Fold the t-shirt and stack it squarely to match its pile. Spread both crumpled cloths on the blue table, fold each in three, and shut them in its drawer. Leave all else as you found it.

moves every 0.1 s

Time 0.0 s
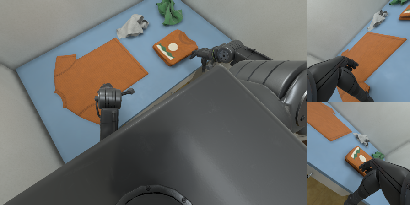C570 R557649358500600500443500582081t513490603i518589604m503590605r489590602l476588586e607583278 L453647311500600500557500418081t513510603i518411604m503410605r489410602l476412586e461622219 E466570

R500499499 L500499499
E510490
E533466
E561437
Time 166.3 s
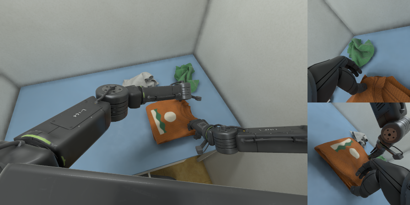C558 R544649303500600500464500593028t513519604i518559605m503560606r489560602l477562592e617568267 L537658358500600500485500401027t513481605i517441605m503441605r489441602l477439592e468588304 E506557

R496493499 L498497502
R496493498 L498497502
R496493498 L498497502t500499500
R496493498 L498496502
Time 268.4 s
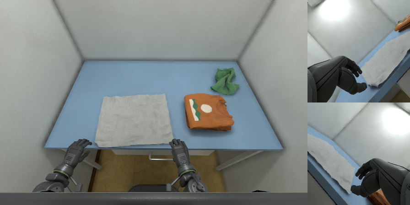C555 R522656296488582556483443580025t512521604i517558605m504558605r489558602l477560592e575613196 L426656296512582556483558420024t513479604i518442605m504443605r489442602l477440592e399593194 E500554

B508504500
B521510500
B535516500
B546521500
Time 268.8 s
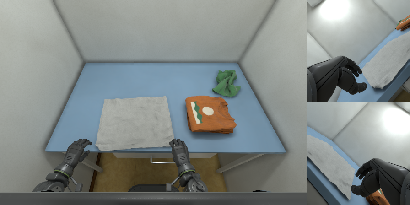C554 R521656298488582557483442580025t512521604i517558605m504558605r489558602l477560592e574613199 L426656298512581557483558420024t513479604i518442605m504443605r489442602l477440592e398594197 E500555

B553524499
B554525499
B549522500
L501498497 B538518500
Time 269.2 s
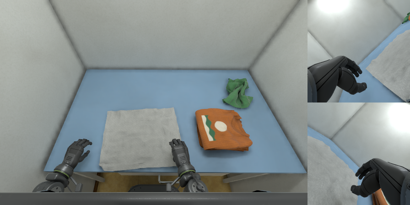C555 R522656296488582556483443580025t512521604i517558605m504558605r489558602l477560592e576613195 L426656296512582556483557420024t513479604i518442605m504443605r489442602l477440592e399593193 E500554

B525512500
hold
hold
hold
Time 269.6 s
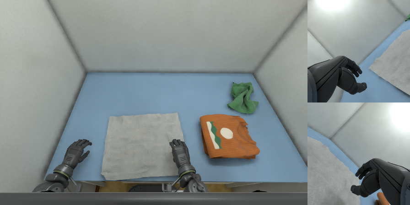C555 R522656295488582556483443580024t512521604i517558605m504558605r489558602l477560592e576612194 L427656295512582556483558420024t513479604i518442605m504443605r489442602l477440592e399593193 E500554

hold
hold
hold
hold
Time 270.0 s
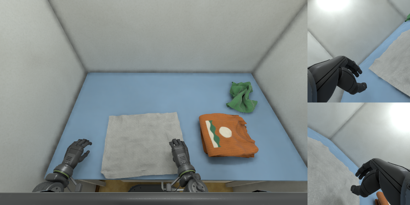C555 R522656296488582556483443580024t512521604i517558605m504558605r489558602l477560592e575613196 L426656296512582556483558420024t513479604i518442605m504443605r489442602l477440592e399593194 E500554

hold
hold
R498499499499498500500 L504499504499501500500
R494498500498497499500 L506498509498501501500
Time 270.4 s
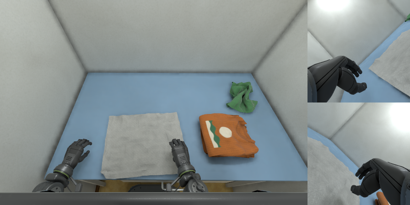C555 R521656296488582556483443580024t512521604i517558605m504558605r489558602l477560592e575613196 L426656296512582556483558420024t513479604i518442605m504443605r489442602l477440592e399593194 E500554

R488497500497494498500 L510497516497502501500
R484497499496492498500 L513496520495503502500
R480496498495489497500 L517496525494504502500
R476496497494487497500 L520495530492504503500
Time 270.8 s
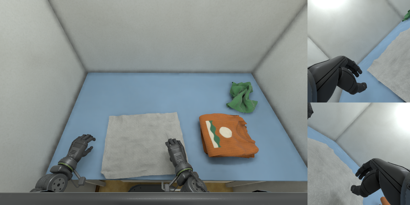C555 R517655296486584552475446581024t512521604i517558605m504558605r489558602l477560592e579614201 L430655302512584552480553418024t513479604i518442605m504443605r489442602l477440592e405600195 E500554

R471496496493485496500 L523494535491505503500
R466496495492483496500 L524494538490505503500
R463496495491481495500 L524495540489506503500
R461497494490480494500 L522496540489507504500
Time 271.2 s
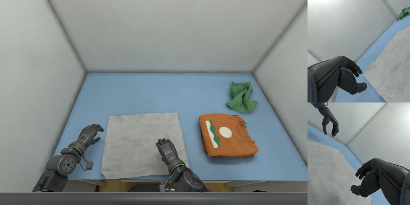C555 R506654294482589542459454579024t512521604i517558605m504558605r489558602l477560592e584617213 L437654313512590542474544414024t513479604i518442605m504443605r489442602l477440592e418613203 E500554

R460497493490479494500 L520497538488507504500
R460498492490479494500 L518497536488507504500
R459498491490479495500 L515498532488507504500
R459498491490479495500 L511498529489507504500
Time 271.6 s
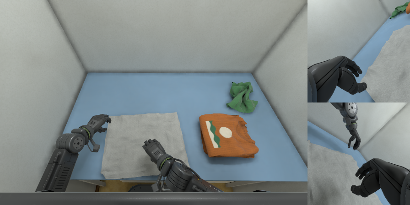C555 R493654291481594528439466572024t512521604i517558605m504558605r489558602l477560592e583621229 L443653324511595529465531412024t513479604i518442605m504443605r489442602l477440592e420621218 E500554

R458498491491480494500 L507498526490508504500e494505545
R458499491492481494500 L504498523491510504500
R457500490494482494500e471506543 L502500520493514504500
R457501489495482494500e468504539 L500502518494516505500
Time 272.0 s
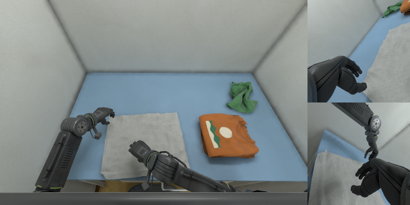C555 R480654288483597515423477560024t512521604i517558605m504558605r489558602l477560592e576624243 L445653332509598518454520413024t513479604i518442605m504443605r489442602l477440592e418621232 E500554

R457503488496483494500 L499504517495518505500
R458506487496483493500 L498505516495518504500
R458508487497483493500 L497507516495518504500
R458509487497483493500 L496509514496518504500
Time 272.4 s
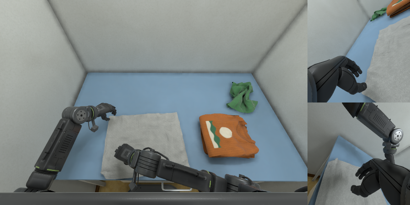C555 R466656284488599508412486545024t512521604i517558605m504558605r489558602l477560592e565625253 L444655337507599510437512423024t513479604i518442605m504443605r489442602l477440592e412618244 E500554

R458510486497483494500 L494510513496518504500
R459511485497484494500 L493510511496518504500
R463511486497485495500 L492510508496516504500
R467510487497487495500 L492510506496514504500
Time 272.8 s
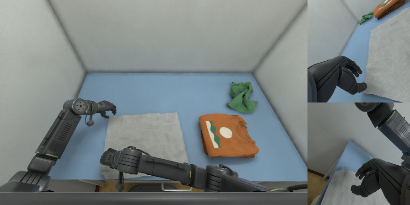C555 R453659279494600504404494528024t512521604i517558605m504558605r489558602l477560592e551624259 L442659341503600504423505437024t513479604i518442605m504443605r489442602l477440592e410615253 E500554

R472509489498489496500e470490520 L493509503497512503500
R476507490498491497500e474488523 L493508502498511502500
R481506492499492497500e480488523 L494507501498508502500
R486505494499494498500e484490518 L495505501498506502500
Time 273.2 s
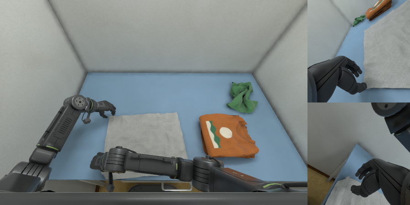C555 R445662276499600501401499517024t512521604i517558605m504558605r489558602l477560592e543620266 L439662342501600501415501447024t513479604i518442605m504443605r489442602l477440592e410613259 E500554

R492503496e490493511
L499500499500502501500
hold
hold
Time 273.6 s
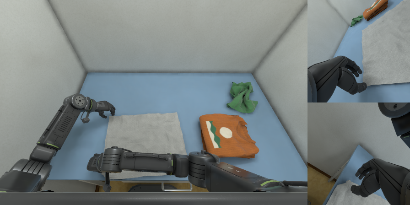C555 R442663275500600500401500514024t512521604i517558605m504558605r489558602l477560592e540619268 L438663342500600500414500450024t513479604i518442605m504443605r489442602l477440592e410612260 E500554

hold
hold
R501504499 L501504499
R501509499 L502509499
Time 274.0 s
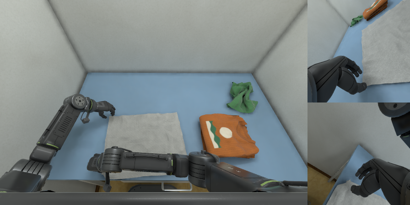C555 R442664275500600500401500514024t512521604i517558605m504558605r489558602l477560592e540619268 L438664342500600500414500450024t513479604i518442605m504443605r489442602l477440592e410612260 E500554

R500515499 L502515499
R500517499 L503517499500500500500
R500518499 L503518498
R501516499 L503515498
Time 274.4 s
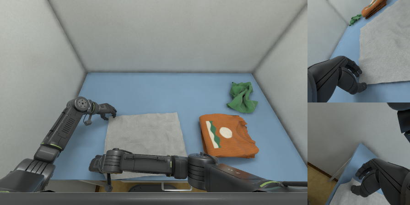C555 R442669275500600500401500514024t512521604i517558605m504558605r489558602l477560592e540619267 L439670342500600500413500450024t513479604i518442605m504443605r489442602l477440592e412613260 E500554

L501510498
R501505499 L501505499
hold
hold
L501499499
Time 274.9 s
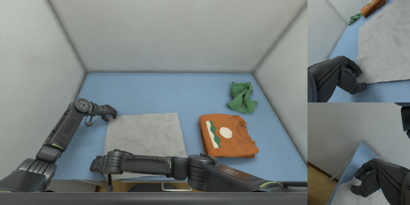C555 R442672275500600500401500514024t512521604i517558605m504558605r489558602l477560592e539619266 L439672342500600500414500450024t513479604i518442605m504443605r489442602l477440592e413614261 E500554

hold
hold
hold
R501499498
L501498498
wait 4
L501500500
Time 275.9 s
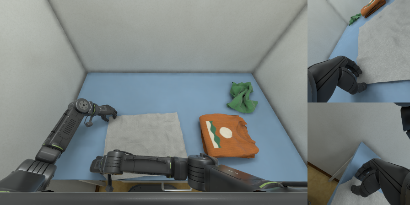C555 R442671275500600500401500514024t512521604i517558605m504558605r489558602l477560592e539619266 L439671342500600500414500450024t513479604i518442605m504443605r489442602l477440592e412614260 E500554

R501500499 L501501500
R501501499 L501502499
L501502499
R500501499 L501503499
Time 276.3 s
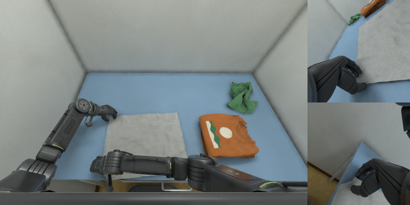C555 R442672275500600500401500514024t512521604i517558605m504558605r489558602l477560592e539620266 L439672342500600500414500450024t513479604i518442605m504443605r489442602l477440592e413614260 E500554

R500501499 L501503499m499499500
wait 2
Rt501500500 L500503499i500500501
R501501500t501502500i500498500m500497500r500498500l500497500 Lt500497500i500501501m500502501r500502500l500503500
R502501500t501504500i500496500m500495500r500496500l500495500 L501503499t500495500i500504501m500504501r500504500l500505500
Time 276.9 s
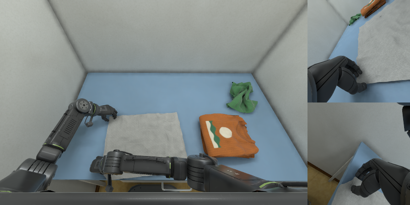C555 R442672275500600500401500514024t512521604i517557605m504558605r489558602l477559592e539620266 L439672343500600500413500450023t513479605i518443605m503443605r489442602l477441592e413614261 E500554

R503501500m500495500r500496500 L502503500t500495500i500505500m500505500r500504500
R504501499t500504500i500496500m500495500r500496500l500495500 L503503500t500495500i500506500m500506500r500504500l500505500
R505501499t500504500i500496500m500495500r500496500l500495500 L503503500t500496500i500506500m500506500r500504500l500505500
R505501499i500496500m500495500r500496500l500495500 L504502500t500496500i500505500m500505500r500504500l500505500
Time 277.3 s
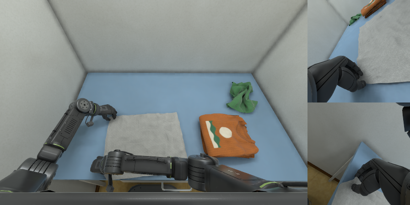C555 R443672275500600500401500514014t512525604i517553605m504551605r489553602l477553592e539620266 L440672343500600500414500450011t513473605i518449606m503450605r489447602l477447592e413614261 E500554

R505501499t500504500i500496500m500495500r500495500l500495500 L504502501t500495500i500506500m500505500r500505500l500505500
R505502499t500503500i500496500m500495500r500495500l500495500 L504502501t500495500i500506500m500505500r500505500l500505500
R505502499t500503500i500496500m500494499r500495500l500495500 L504503501t500494500i500506500m500505500r500505500l500505500
R504501499t500503500i500495500m500494499r500495500l500495500 L503503500t500493500i500506499m500505500r500505500l500505500
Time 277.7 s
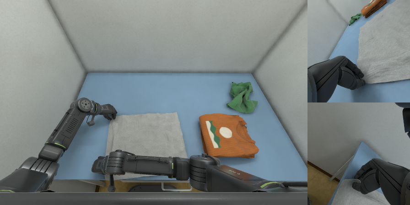C555 R444672275500600501401500514005t512529604i517548605m504546606r489547602l476547592e541620266 L441672344500600500414500450003t512471605i518455606m503456605r489453602l477453592e414614262 E500554

Rt500504500i500495500r500495500l501495500 Lt500497499i500507498m500506500r500505500l500505500
R502502499i500495500m500494500r500495500l501495500 L501502499t501494499i500504499m500502500r500506500l500506500
Rt500505500i500495499r500495500 Lt501488497i499507498m501502499r500506500
Rt501505500i500495499m500494499r500495500l500497500 Lt502482494i499509496m501502498
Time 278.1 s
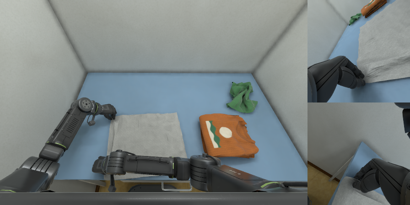C555 R444672275499600501401499514000t512530605i518543606m503542606r489542602l477541592e541620266 L441672344500600500414500450000t512470606i518456606m503459605r489459602l476459592e414614262 E500554

R502502499t501503500i500498500m500498499 Lt502479493i499511496m501503498l501501500
Rt501509498i500496499m500496498 Lm500504498
Rt502515495i499492497m501494497
Rt502518493i499491496m501492496
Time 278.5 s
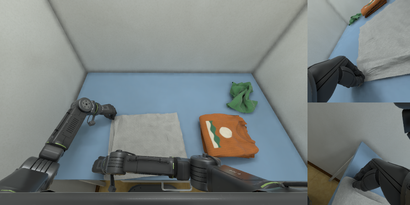C555 R444672275500600501401500514000t512530605i518542605m503542607r489538602l477539592e541620266 L441672344500600500414500450000t511463604i519460605m503460605r489462602l477460592e414614262 E500554

hold
Lm500504498
Rt502517494m501492497
R504499500 L502497500500500501500
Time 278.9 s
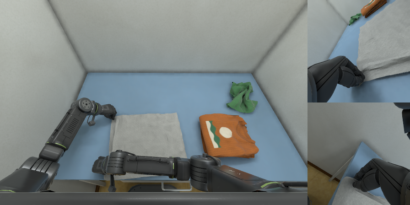C555 R444672275500600501401499514000t512531605i518541605m502542607r489538602l477539592e542620266 L441672343500600500414500450000t511462604i519461605m503460605r489462602l477460592e414614262 E500554

R507493500500500502500 L505491500500500502500i498507497
R510486501499500504500 L508484501500500504500
R512478501499500506500 L511477501500500506500
R513474500500500507500 L512474500500500507500
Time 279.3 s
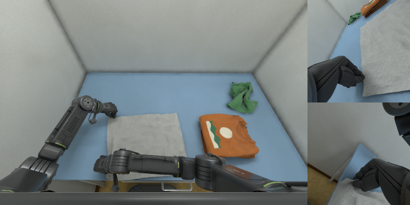C555 R447668274496600500401496514000t512532605i518542605m502540606r489538602l477539592e546620266 L443668343496600500414497450000t511461604i519460605m502460605r489462602l477460592e413614262 E500554

R513476500500500507500 L512475500500500507500
R510481500 L510480500500500505500t502502501i499498501m501499501r500496500l500497500
R506489500 Ll500496500
Lm501499500
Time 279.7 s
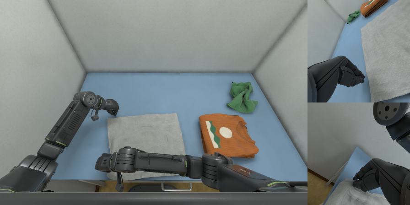C555 R450662275490600500401490514000t512532605i518542605m502540606r489538602l477539592e551620267 L446661344490599500414491450000t511464605i518458605m503459606r489459602l477458592e412613263 E500554

hold
R501499499 Lt501499500
Lt501498500i500501500
L501499499
Lt501499499i500501500
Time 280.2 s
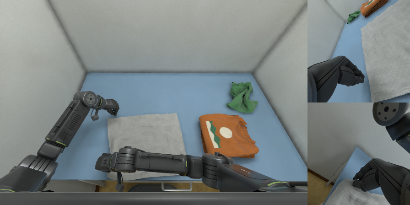C555 R450661275490600500401491514000t512532605i518542605m502540606r489538602l477539592e551620267 L446661344490599500414491450000t511463605i518458606m503458606r489458602l477456592e413613263 E500554

Lt501499499i500501500
hold
hold
Lt501497499i500502499m500501499
hold
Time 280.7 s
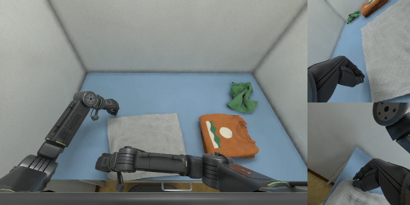C555 R450661275490600500401491514000t512532605i518542605m502540606r489538602l477539592e551620267 L446661344490599500414491450000t511463604i518457606m503458606r489458602l477456592e413613263 E500554

hold
Lt501496498m500502499
hold
L500500498t501499499i500501500m500499500r500499500l500498500
L497502497500501499500t501507501i500494501m500493501r500492501l500494500
L494504495500503497500t500516501i500486501m500488501r500488501l499485500
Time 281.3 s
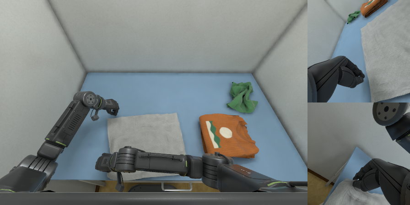C555 R450661275490600500401491514000t512532605i518542605m502540606r489538602l477539592e551620267 L446661344490600500414491450000t512464604i519456606m503457605r489456602l477455592e412613262 E500554

L491507493500504496500t500518501m500486500r500485500l500486500
L489509492500505495500t500513500i499487499m500489499
L488509491500506495500i499493499l501494500
L489508492500506495500i499497499m500497500r500497500
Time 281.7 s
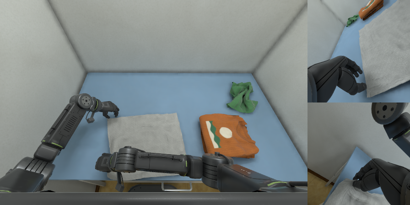C555 R450661275490600500401491514000t512532605i518542605m502540606r489538602l477539592e551620267 L442664342495600500411496454026t512480604i518441606m503442605r489442602l477441592e411613261 E500554

L490507492500505495500t501500500l500498500
L493505494
L496503496500502498500
hold
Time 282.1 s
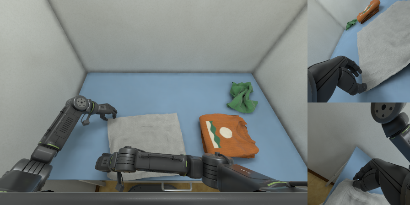C555 R450661275490600500401491514000t512532605i518542605m502540606r489538602l477539592e552620267 L440666340500600500409500459027t513481604i518441605m503441605r489440602l477439592e410612260 E500554

hold
hold
hold
L502502498499500501500
L502505497499500502500
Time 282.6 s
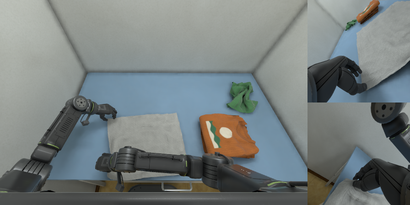C555 R450661275490600500401491514000t512532605i518542605m502540606r489538602l477539592e551620267 L440667340499600500409499459027t513480604i518441605m503441605r489440602l477439592e410612260 E500554

L503508496498500503500
L503510495
L503510495499500503500
L503509496499500503500
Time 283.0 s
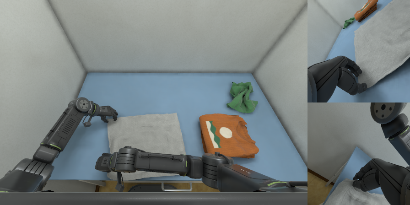C555 R450661275490600500401491514000t512532605i518542605m502540606r489538602l477539592e551620267 L440670338496600498409496459027t513480604i518441605m503441605r489440602l477439592e411613260 E500554

L502506497
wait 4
L501500499
L501501499
L501503499
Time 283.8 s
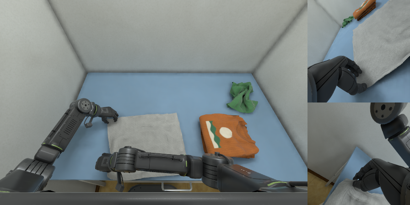C555 R450661275490600500401491514000t512532605i518542605m502540606r489538602l477539592e551620267 L440672338495600498409495459027t513480604i518441605m503441605r489440602l477439592e411613260 E500554

L501504499
L500505499m500499500
L500504499
hold
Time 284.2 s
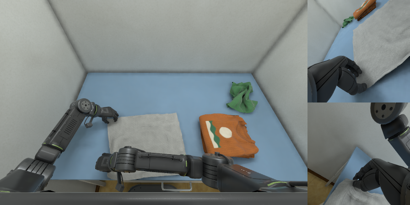C555 R450662275490600500401491514000t512532605i518542605m502540606r489538602l477539592e551620268 L440672339496600498409495459026t513480604i518442605m503442605r489440602l477439592e411613261 E500554

Lm501498501
L500503498
hold
Li500498501m500497501
hold
Lt500498500i500501501m500501501r500503500l500502500
L501503499500500499500t500495500i500504500m500504500r500506500l500504500
L502503500501500498500i500505500l500505500
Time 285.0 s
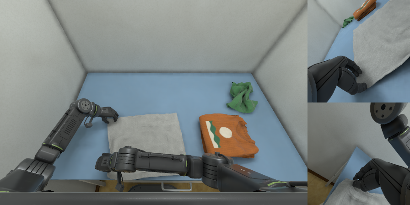C555 R450661275490600500401491514000t512532605i518542605m502540606r489538602l477539592e551620268 L440672339496600498409495459026t513480604i518442605m504442605r489442602l477439592e411613261 E500554

L503503500501500498500t500496500i500506500m500505500r500506500l500505500
L503503500t500496500i500505500m500504500r500506500l500505500
L503503500i500505500m500504500r500506500l500505500
L503503500t500496500i500505500m500504500r500506500l500506500
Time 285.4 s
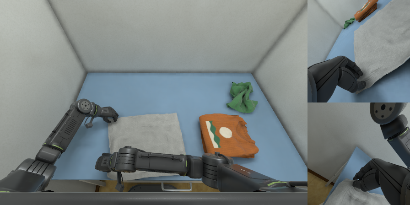C555 R450661275490600500401491514000t512532605i518542605m502540606r489538602l477539592e551620268 L441672339498600499409498459013t513474604i518449605m504448605r489450603l477446592e412614261 E500554

L503503500t500496500i500505500m500504500r500506500l500506500
L503503500t500496500i500505500m500504500r500506500l500506500
Lt500495500i500505500m500504500r501506500l500506500
L502503499t500495500i500505500m500504500r501506499l500506500
